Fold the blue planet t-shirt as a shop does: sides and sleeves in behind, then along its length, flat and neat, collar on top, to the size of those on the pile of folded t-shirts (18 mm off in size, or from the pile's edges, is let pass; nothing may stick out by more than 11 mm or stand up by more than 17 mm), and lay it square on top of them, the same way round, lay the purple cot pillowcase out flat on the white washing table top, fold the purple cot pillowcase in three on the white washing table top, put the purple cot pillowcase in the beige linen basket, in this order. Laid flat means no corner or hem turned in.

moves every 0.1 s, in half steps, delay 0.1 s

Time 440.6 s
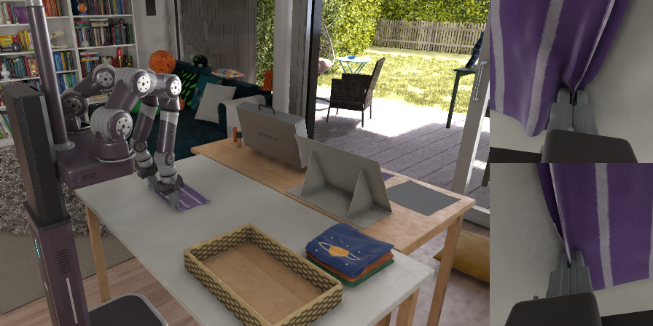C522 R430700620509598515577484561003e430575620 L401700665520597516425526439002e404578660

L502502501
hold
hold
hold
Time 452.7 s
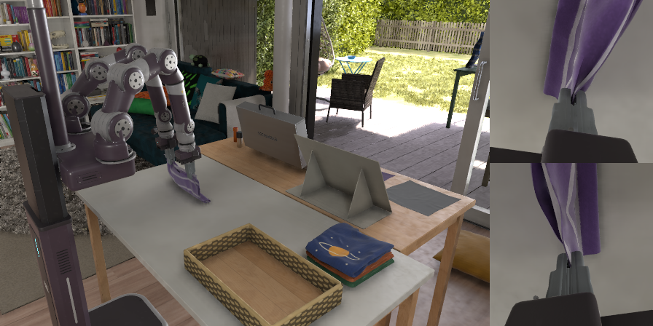C522 R447673634506600508578491562003e429550610 L420674679509599504423510437003e392552666

R516448512 L518448513501500498500
R514446511501500498500 L516448512
R512446510 L514448511501500498500
R512446510501500498500 L512444510502500497500
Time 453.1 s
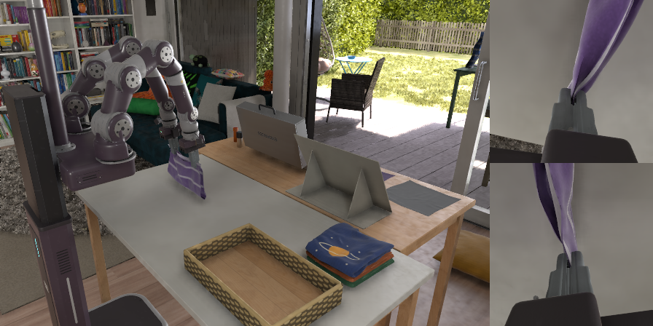C522 R451661637507599509578489562003e426543606 L424662682510599505423511438003e388545664

R512446510 L511446509
R509450508501500498500 L510450506501500498500
R506456506 L507456504
R503468502501500498500 L503466502
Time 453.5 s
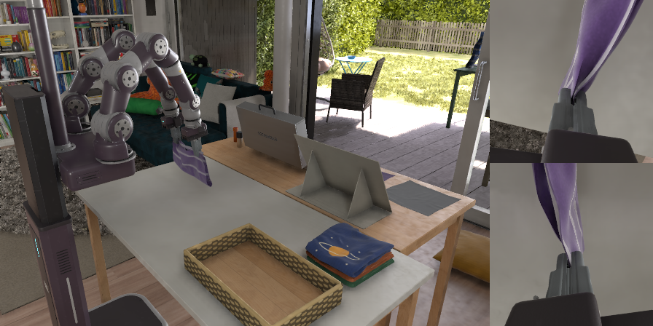C522 R454649640508599510578487562003e423536600 L427650684512599506423513438003e382537662

R502478501 L502478501
R500488500 L500490500
hold
L498498499501500498500
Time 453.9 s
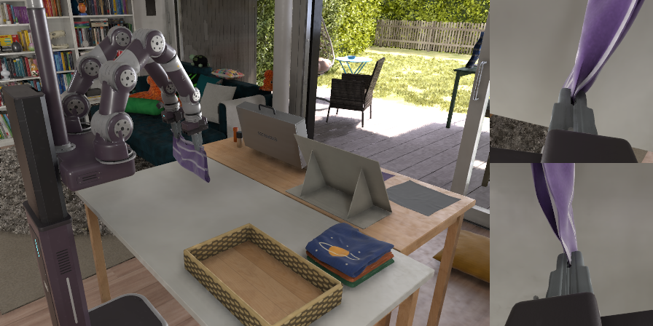C522 R455645640509599510578487562003e422535599 L427646685512599506423513438003e380536661

hold
hold
hold
hold
